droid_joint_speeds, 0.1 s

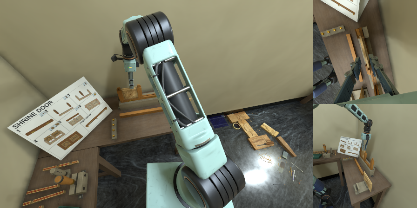R joints -29 49 -10 70 16 62 95, 581 274 231, -5 9 -99, 98 18 -3, 28. Torso joints 426. Base. Camera -6 133 793, 60 -2 -80, -3 -100 0

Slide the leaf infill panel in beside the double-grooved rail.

[0.22, -0.42, -0.06, 0.55, -0.04, -0.18, -0.31, 0.77, 0.000, 0.000, 0.000, 0.00]
